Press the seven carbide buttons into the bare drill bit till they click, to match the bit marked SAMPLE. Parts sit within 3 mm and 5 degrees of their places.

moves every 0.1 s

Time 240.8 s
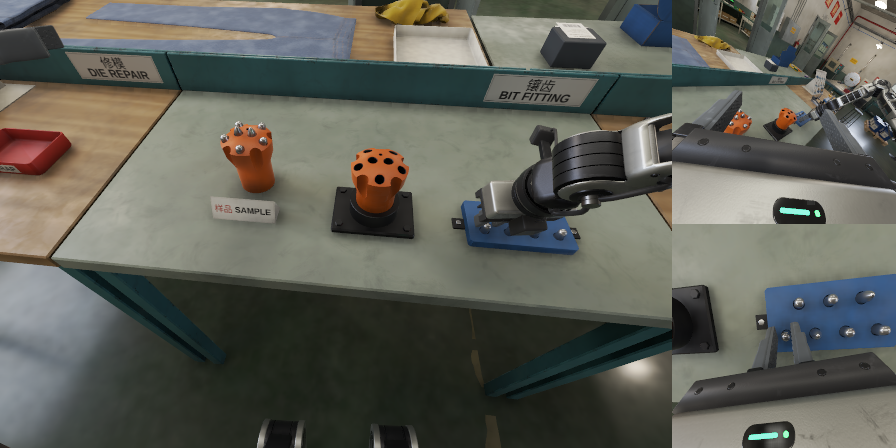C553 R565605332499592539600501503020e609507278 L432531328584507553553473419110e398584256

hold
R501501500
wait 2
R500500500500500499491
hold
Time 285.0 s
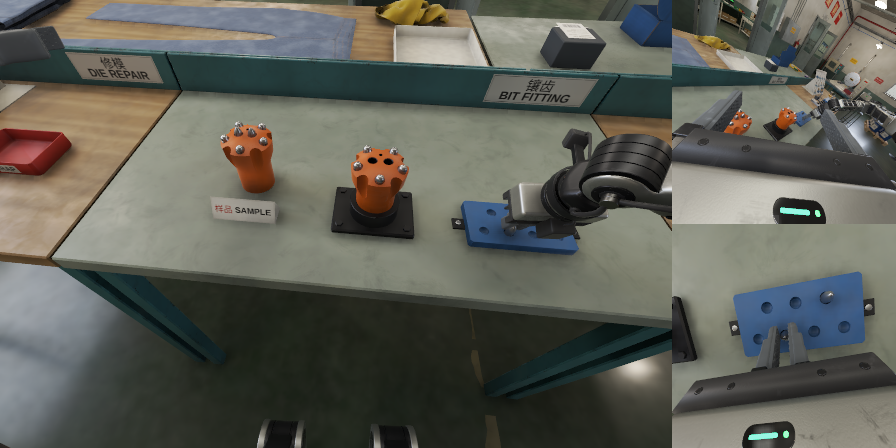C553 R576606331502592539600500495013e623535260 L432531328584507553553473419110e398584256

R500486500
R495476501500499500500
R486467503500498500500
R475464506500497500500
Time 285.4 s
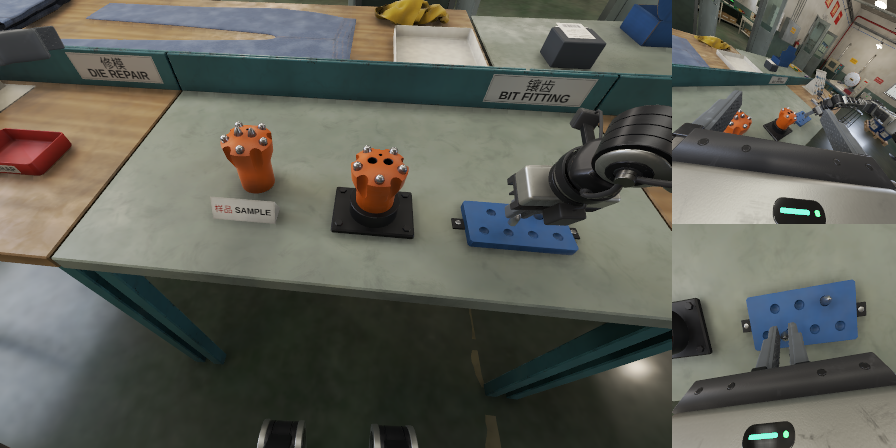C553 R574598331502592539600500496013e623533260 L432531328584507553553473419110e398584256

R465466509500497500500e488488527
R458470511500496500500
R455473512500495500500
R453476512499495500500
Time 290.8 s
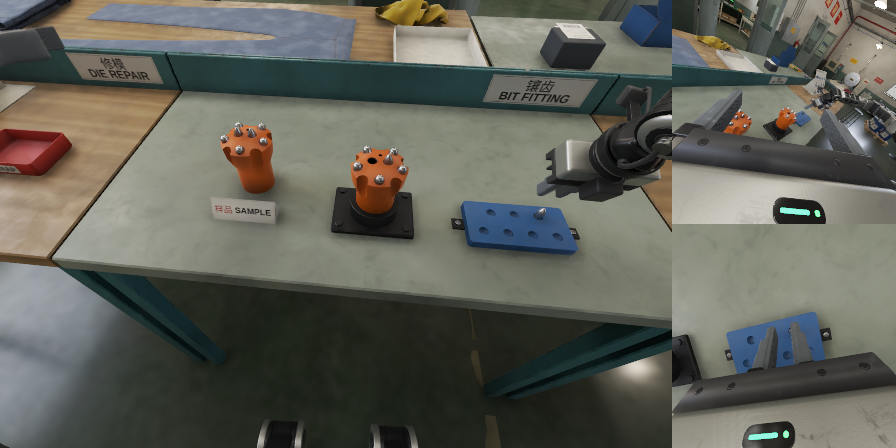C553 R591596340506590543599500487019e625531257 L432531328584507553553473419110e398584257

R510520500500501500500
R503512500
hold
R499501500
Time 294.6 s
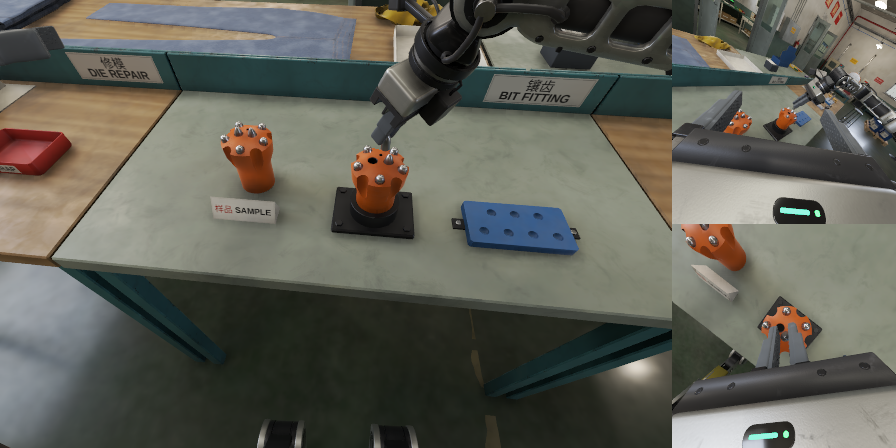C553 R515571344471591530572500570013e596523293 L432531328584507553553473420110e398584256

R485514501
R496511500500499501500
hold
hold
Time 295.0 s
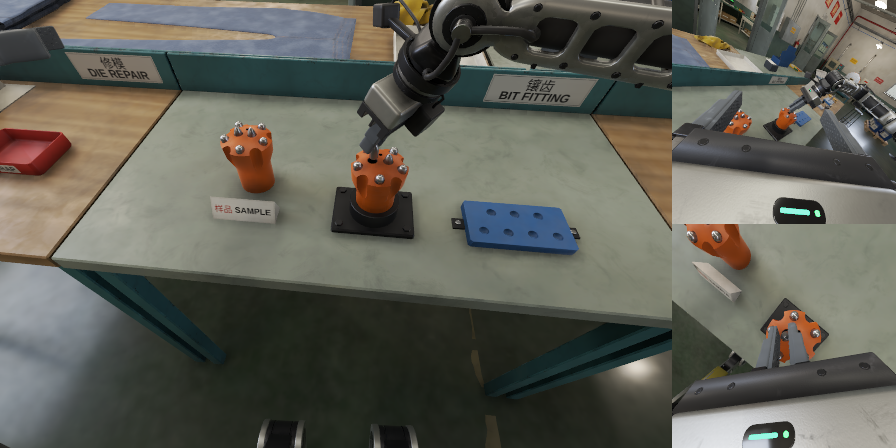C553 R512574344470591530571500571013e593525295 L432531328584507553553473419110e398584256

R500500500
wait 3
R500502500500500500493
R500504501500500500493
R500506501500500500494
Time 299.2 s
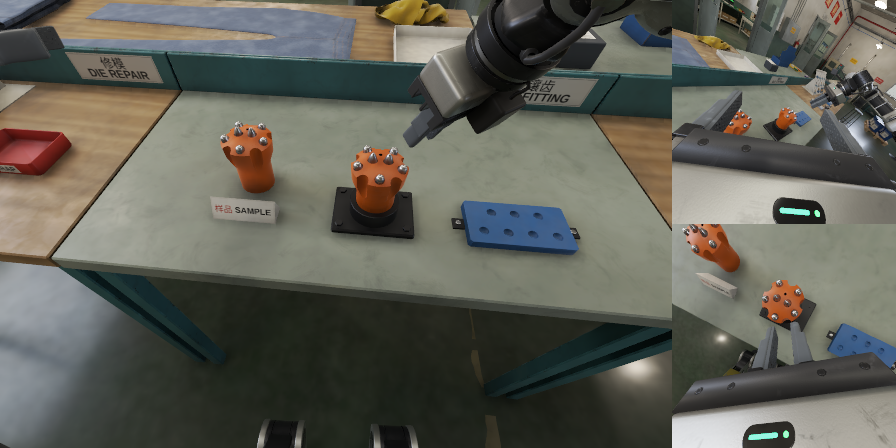C553 R525560330475588540585500553019e606519284 L432531328584507553553473419110e398584256

done
